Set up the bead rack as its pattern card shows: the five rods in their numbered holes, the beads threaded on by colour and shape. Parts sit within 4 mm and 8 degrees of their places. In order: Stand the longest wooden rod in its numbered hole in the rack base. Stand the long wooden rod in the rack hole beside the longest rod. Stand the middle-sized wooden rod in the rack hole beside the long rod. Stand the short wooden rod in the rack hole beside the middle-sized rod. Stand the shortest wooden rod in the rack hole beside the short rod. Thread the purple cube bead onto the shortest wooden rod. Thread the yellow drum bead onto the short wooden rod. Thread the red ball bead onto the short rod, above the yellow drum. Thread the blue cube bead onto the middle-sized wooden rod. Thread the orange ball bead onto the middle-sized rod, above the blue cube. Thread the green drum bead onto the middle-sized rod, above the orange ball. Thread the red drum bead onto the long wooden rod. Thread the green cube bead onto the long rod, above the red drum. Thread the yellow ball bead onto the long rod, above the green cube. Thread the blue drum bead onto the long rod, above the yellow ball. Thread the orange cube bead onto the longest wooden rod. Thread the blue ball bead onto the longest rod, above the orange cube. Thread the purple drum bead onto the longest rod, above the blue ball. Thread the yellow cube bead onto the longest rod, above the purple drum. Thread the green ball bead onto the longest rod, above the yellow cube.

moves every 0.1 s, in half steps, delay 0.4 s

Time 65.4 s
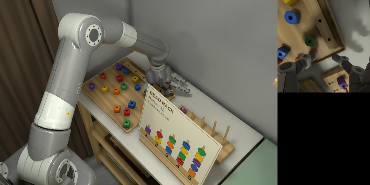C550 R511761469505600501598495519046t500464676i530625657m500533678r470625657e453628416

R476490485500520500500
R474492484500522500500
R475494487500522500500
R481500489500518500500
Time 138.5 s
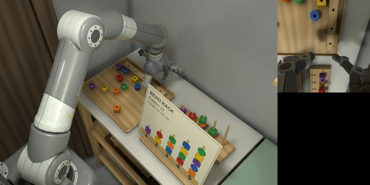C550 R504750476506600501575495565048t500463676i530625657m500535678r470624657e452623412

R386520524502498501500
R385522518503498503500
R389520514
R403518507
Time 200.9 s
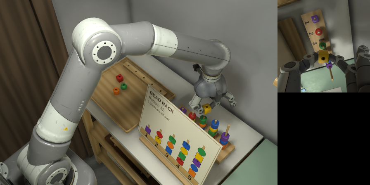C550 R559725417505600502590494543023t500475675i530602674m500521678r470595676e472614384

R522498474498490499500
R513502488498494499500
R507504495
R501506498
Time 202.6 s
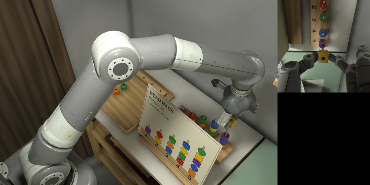C550 R573722403504600503575495566023t500475675i530602674m500521678r470595676e480617379

R500524497
R501534498
R501550498
R498560499
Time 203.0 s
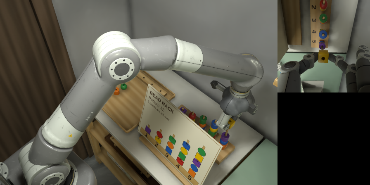C550 R572725403504600503575495566023t500475675i530602674m500521678r470595676e481618379

R498552499
R500532500
R498516499
R500506500
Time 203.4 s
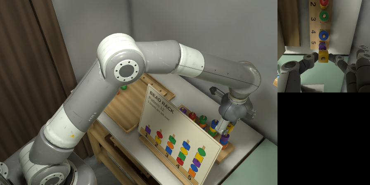C550 R572736403504600503575495566023t500475675i530602674m500521678r470595676e484622380

R500502500
hold
hold
hold
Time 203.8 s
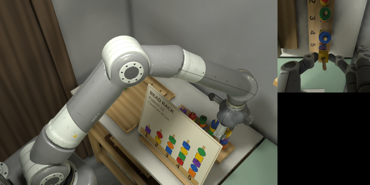C550 R572740403504600503575495566023t500475675i530602674m500521678r470595676e486623381

R500500500t500505499i500503498m500493498
Rt500499500i500501500m500499500
Rt500499500m500501500
Rt500497500m500503500
R500496500t500496500m500504500
R500488500t500492500i500507496m500509500r500509496
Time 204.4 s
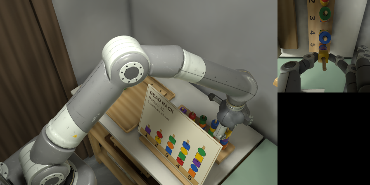C550 R572741403504600503575495566024t500474676i530601675m500521678r470595676e486623381

R500468500t500492500i500513491m500511500r500519490
R500454500i500511492r500520488
R499454502t500496500i500510492r500516489
R497464503i500512491r500512491
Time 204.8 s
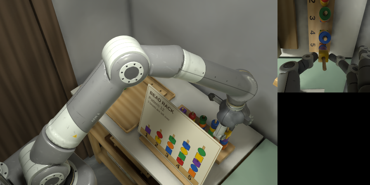C550 R572739403504600503575495566033t500470676i530603673m500526678r470597675e485623381

R491476511500502500500i500510492r500509493
R481488523500506500500i500507494
R461502546499510502500r500502498
R442514566499514502500
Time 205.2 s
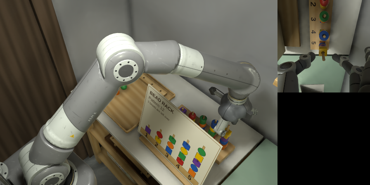C550 R572730403504600503575494566048t500463676i530617663m500535678r470619662e482619379

R427522580500518500500
R419526586500520500500r500503497
R417530587500520500500
R414532587500518500500
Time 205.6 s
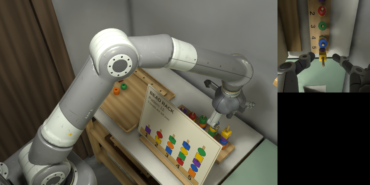C550 R564730412504600503580495560049t500463676i530624657m500535678r470623659e477617383

R412530586500518500500
R412530583500520500500
R411532582502520501500e453506547
R409532580502520501500
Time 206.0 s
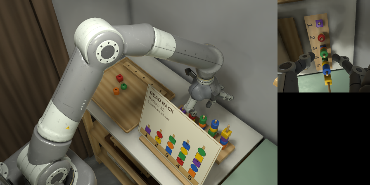C550 R546737431505600502588495547049t500463676i530624657m500535678r470622659e467616392

R407530576500520500500
R406530575500518500500
R406530575500518500500
R404530574500520500500
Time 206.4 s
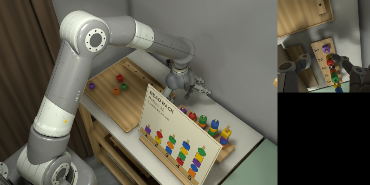C550 R526744450505600502594495532049t500463676i530624657m500535678r470622659e457617402

R401528571502520501500
R400530570502520501500
R401530568501518498500
R401530565500518500500
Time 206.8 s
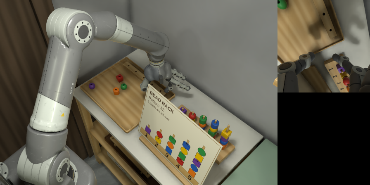C550 R505750466505600500598495518049t500463676i530624657m500535678r470622659e446620412

R412526554502516501500
R427522543502514501500
R446516530500510500500
R462510523500506500500
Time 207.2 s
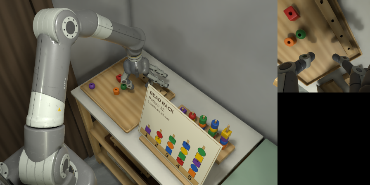C550 R483757481505600500600495502049t500463676i530624657m500535678r470622659e433626420

R478506513502504501500
R489502507
R494500500
R497500500
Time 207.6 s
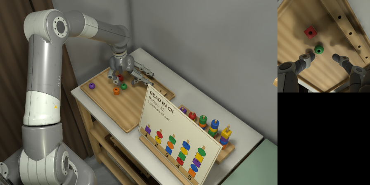C550 R470761489506600499600494494049t500463676i530624657m500535678r470622659e426630424

hold
hold
hold
hold
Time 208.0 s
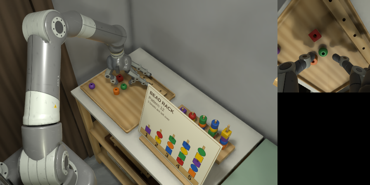C550 R468761490505600500600495493049t500463676i530624657m500535678r470622659e425630424

R501516498t500505500m500495500r500502498
R501530498
R501530498t500505500m500495500
R500522500t500505500m500495500r500503497
R500512500t500505500m500495500
R500506500t500505500m500495500
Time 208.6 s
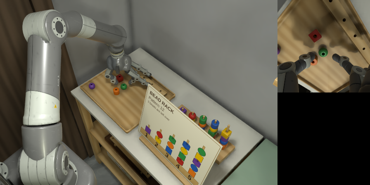C550 R468764489505600500600495493045t500465676i530624657m500533678r470622659e426632425

Rt500505500m500495500
R501502498t500505500m500495500
Rt500505500m500495500
Rt500503499i500499501m500495498r500503497
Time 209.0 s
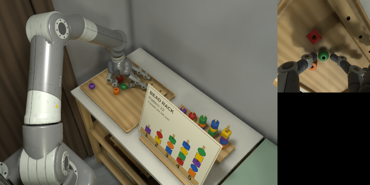C550 R468768490505600500600495493033t500471676i530624657m500527678r470621660e426633427

R500498500t500506498i500494505m500490496r500499500
R500492500t500509496i500493506m500485494r500496504
R500480500i500492506r500494505
R505472497t500510497i500492506m500485495r500494504
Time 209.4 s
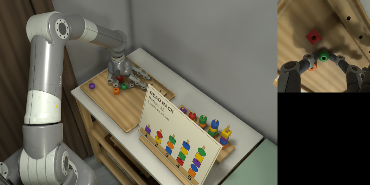C550 R468768490505600500600495493026t500474676i530624657m500524679r470621661e426633427

R527470483500496500500i500492506r500494504
R553472468500490500500i500492505r500494504
R574470455500486500500i500492505r500493505
R583466447500486500500i500492505r500493504
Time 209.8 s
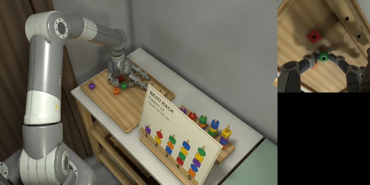C550 R469764489505600500600495494025t500475675i530615664m500523678r470614666e426631425

R589464441500484500500i500492505r500497502
R591464438498482499500i500492504
R594462435497482500500i500493503r500498501
R592462437499482502500i500494503r500499500
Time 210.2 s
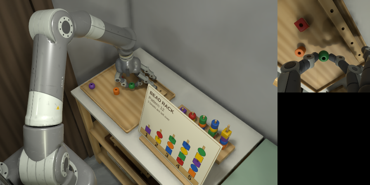C550 R484758480505600501600495503025t500475676i530606671m500523678r470606672e434625419

R593462432500482500500
R592462428498482499500r500498501
R588462430498484499500r500496502
R588462430500484500500
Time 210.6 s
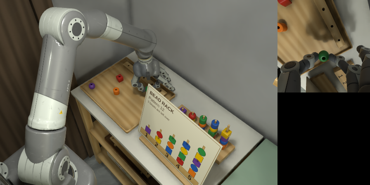C550 R504749466505600501598495517025t500475676i530597675m500523678r470603673e446619410

R587462427500482500500e537490463
R586462426500482500500r500497501e535494464
R583462426500482500500e537494463
R583462423498482499500r500497501
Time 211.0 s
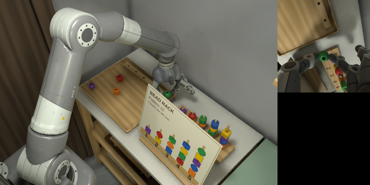C550 R524741451505600502595495530025t500475676i530595676m500523678r470600674e455615401

R583462420498482499500r500497501
R580462421499484502500
R579462418500484500500
R579464418500482500500
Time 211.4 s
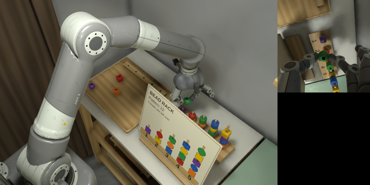C550 R543732434505600503590494544025t500475676i530595676m500523678r470597675e463614393

R576464415500482500500
R573468420498484499500
R559476432498486499500
R540488453500490500500
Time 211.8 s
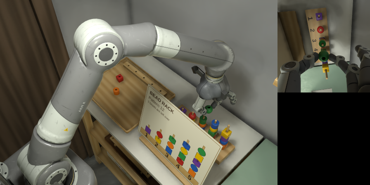C550 R560724416504600503583495556025t500475676i530595677m500523678r470595676e472614384

R523498472500494500500
R513502485
R507504495
R503506497
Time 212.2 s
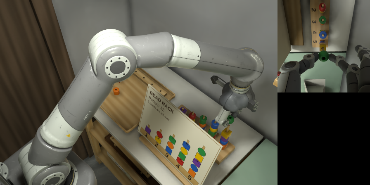C550 R573719401504600503576495564025t500475676i530595677m500523678r470595676e480617378

R500506500
hold
R500500500500498500500
hold
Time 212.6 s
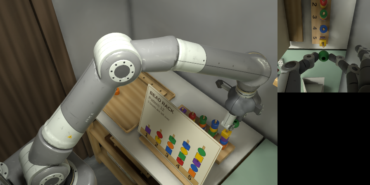C550 R575720399504600503576495565025t500475676i530595677m500523678r470595676e481618377

hold
hold
R491504511
R482508519
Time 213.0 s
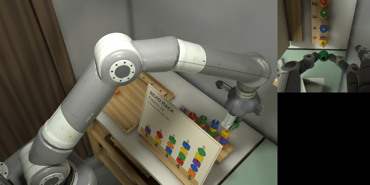C550 R575720399504600503575495566025t500475676i530595677m500523678r470595676e482618377

R485510518
R491510511
R496512505
R499512502
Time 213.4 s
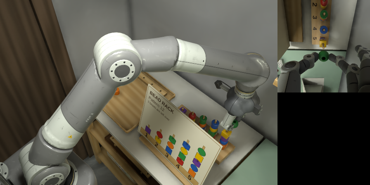C550 R573721401504600503575495566025t500475676i530595677m500523678r470595676e480618378

R500512500
R501516498
R500524497
R498532499
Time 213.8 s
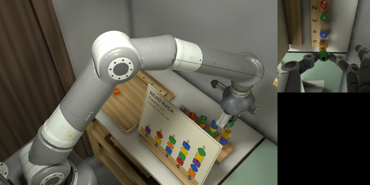C550 R572723403504600503575495566025t500475676i530595677m500523678r470595676e480618379

R500534500
R501530498
R501520498
R498508499
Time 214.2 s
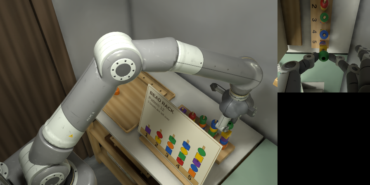C550 R572729402504600503575495566025t500475676i530595677m500523678r470595676e482619379

R500502500
R500500500
hold
hold
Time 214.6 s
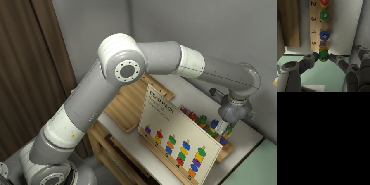C550 R572733402504600503575495566025t500475676i530595677m500523678r470595676e483621380

R500500500t500507498m500489497
Rt500502499m500496499
Rt500499500m500501500
Rt500498500m500502500
R500496500t500497500m500503500
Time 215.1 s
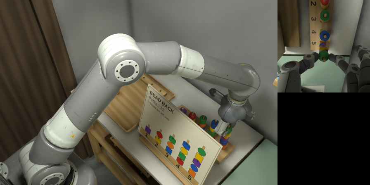C550 R572734402504600503575495566025t500475676i530595677m500523678r470595676e483621380

R500490500t500496500m500504500
R500480500t500490500i500515492m500510500r500514493
R497472500i500519489r500520489
R491466505i500519489r500522486
R484460513i500516489r500516489
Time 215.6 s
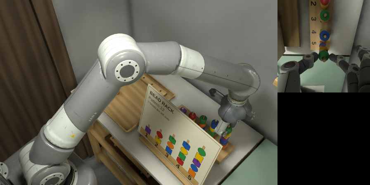C550 R572733402504600503575495566031t500472676i530595677m500526678r470595676e483620380

R472448524i500511491r500511492
R459438531i500507494r500506495
R453432534i500504496
R455434535r500503497
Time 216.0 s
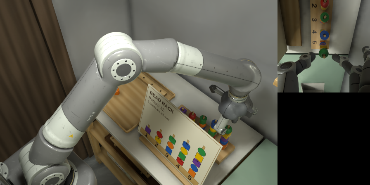C550 R571727403504600503575495566048t500463676i530615665m500535678r470615664e480617379

R460444532
R465456526i500501499
R473468519
R483478514
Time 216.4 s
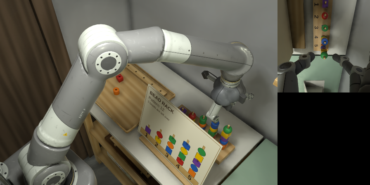C550 R562713410505600504575494566049t500463676i530623658m500535678r470621660e469610378

R491486508
R495492503
hold
hold
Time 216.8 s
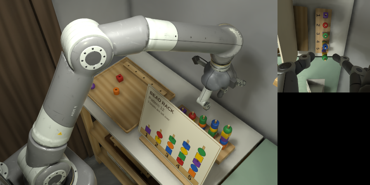C550 R555704415504600503575494566049t500463676i530624657m500535678r470622659e464607378

hold
R500500500
hold
hold
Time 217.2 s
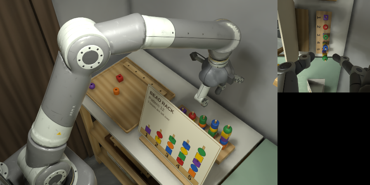C550 R554702416504600503575495566049t500463676i530624657m500535678r470622659e464607377

hold
hold
hold
hold
